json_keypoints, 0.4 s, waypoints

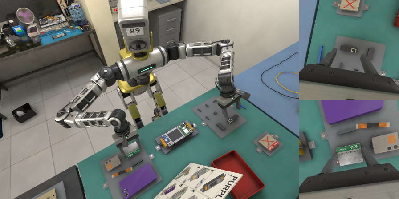R 432 -268 27, 31 1 -95, 3 -100 0, 73. L 531 280 69, 39 20 -90, 5 -98 -20, 74. Base. Camera 766 -285 763, -59 25 -76, 47 88 -7
{"right": {"points": [394.9, -269.3, 141.0, 430.8, -222.0, 26.8, 433.8, -314.8, 27.1]}, "left": {"points": [483.9, 256.1, 176.9, 533.2, 234.2, 59.8, 528.9, 326.5, 78.7]}, "base": [0.0, 0.0, 0.000]}

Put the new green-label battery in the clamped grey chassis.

{"right": {"points": [399.6, -238.5, 180.8, 436.1, -193.8, 66.9, 439.1, -280.7, 67.0]}, "left": {"points": [484.0, 256.2, 176.4, 533.3, 234.3, 59.3, 529.0, 326.6, 78.3]}, "base": [-0.7, 0.0, 0.000]}
